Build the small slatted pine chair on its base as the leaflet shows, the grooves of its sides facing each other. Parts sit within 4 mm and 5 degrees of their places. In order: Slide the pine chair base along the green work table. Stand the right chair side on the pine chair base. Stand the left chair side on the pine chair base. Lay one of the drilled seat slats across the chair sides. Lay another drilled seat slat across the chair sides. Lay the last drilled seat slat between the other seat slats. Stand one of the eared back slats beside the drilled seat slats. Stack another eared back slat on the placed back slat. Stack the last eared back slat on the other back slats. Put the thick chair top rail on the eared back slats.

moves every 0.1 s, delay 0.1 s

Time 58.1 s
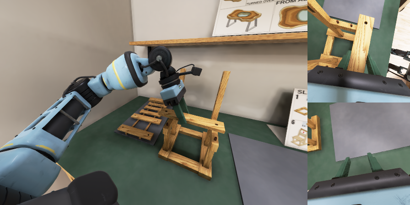C526 R600572254526582551589500454052e623560166 L534555327541589480455500411045e440535343 E543526

L500512500
hold
L500500500
L500500500
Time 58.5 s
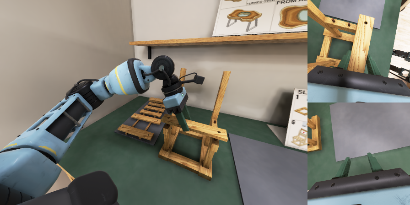C526 R600572254526582551589500454052e623560166 L535560326541589479455500411045e440537344 E543526

hold
L499502501499501499500
L499504501
L499505500
L499505500
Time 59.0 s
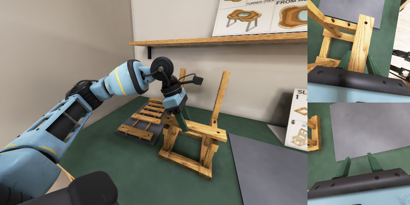C526 R600572254526582551589500454052e623560166 L535561326542588478454500411045e439538344 E543526

L499505500
L500505500
L500505500
L500505500
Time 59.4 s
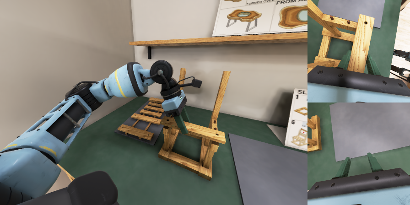C526 R600572254526582551589500454052e623560166 L535564326542588478454500411045e439539344 E543526

L500505500
L500505500
L500504500
L500504500
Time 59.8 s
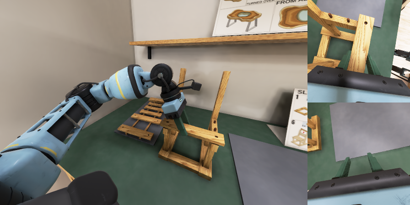C526 R600572254526582551589500454052e623560166 L535566326542588478454500411045e438540344 E543526

hold
hold
L500502500499500500500
L500502500499500500514
hold
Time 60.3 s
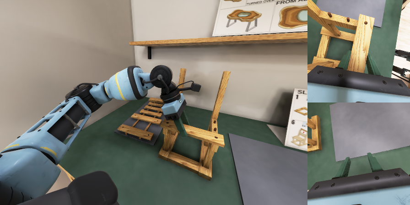C526 R600572254526582551589500454052e623560166 L535567326542588478454500411045e438541344 E543526

hold
hold
L499494500
L499482501
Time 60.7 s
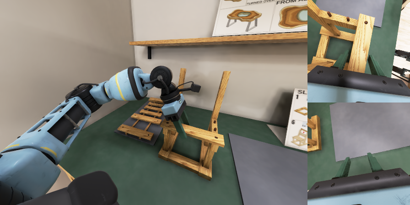C526 R600572254526582551589500454052e623560166 L535567326542588478454499411059e438541344 E543526

L493474506501500501500
L479473515501499502500e489489497
L467477525501499503500e476491495
L460483530501499503500
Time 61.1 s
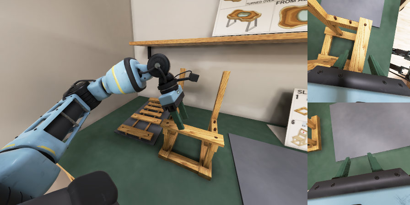C526 R600573254526582551589500454052e622560166 L530558330541589479455500411059e436538343 E543526

L458494532501498503500
L459507531502498504500
L462521529502498504500
L468533525501498503500
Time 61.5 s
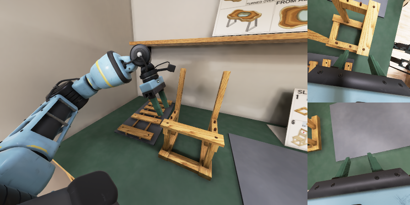C526 R600572254526582551589500454052e623560166 L513555343537591482457499410059e424538340 E543526

L472541522501499503500
L474544520501499503500
L476544519501498502500
L476544518502498502500
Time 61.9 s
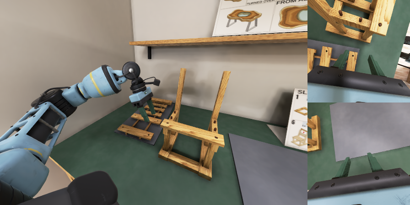C526 R600572254526582551589500454052e623560166 L500571353534593484459499409059e412545337 E543526

L478539516
L483530513501499501500
L489520509
L495509504500500501500
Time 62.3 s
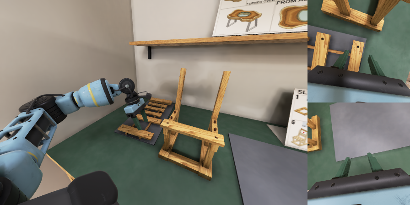C526 R600572254526582551589500454052e623560166 L490588360532594486461500408059e405549333 E543526

hold
hold
hold
L500509500
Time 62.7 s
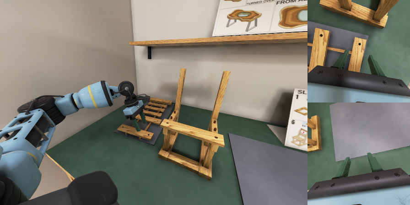C526 R600572254526582551589500454052e623560166 L489590361532594486461499408059e404549332 E543526

L500519500
L500523500501499500500e497500499
L500523501
L500521500
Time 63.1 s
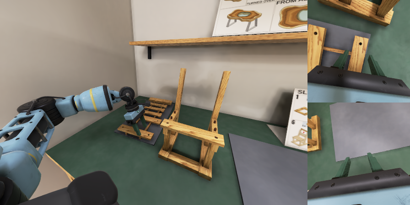C526 R600572254526582551589500454052e623560166 L489598361532594487462500408059e404550332 E543526

L500519500
L500511500
hold
L500504500500500501460
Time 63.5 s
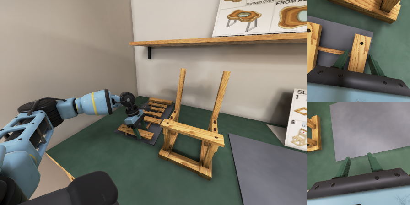C526 R600572254526582551589500454052e623560166 L489603361532594488462501408059e403551332 E543526

L500504500499500501460
L500504499499500501460
L500504501499500501460
L500504501499500501490
L500504501499500500490
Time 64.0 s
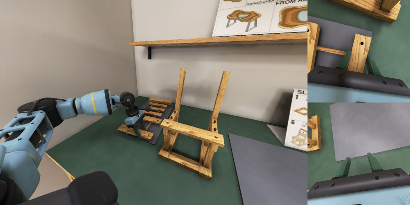C526 R600572254526582551589500454052e623560166 L489603361532594488462501408045e403551332 E543526

L500504501499500500490
hold
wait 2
L501492501
L501477501
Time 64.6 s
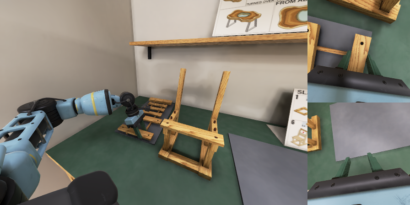C526 R600572254526582551589500454052e623560166 L489603361532594488462501408045e403551332 E543526

L505461499
L508453497
L511449497
L512448497
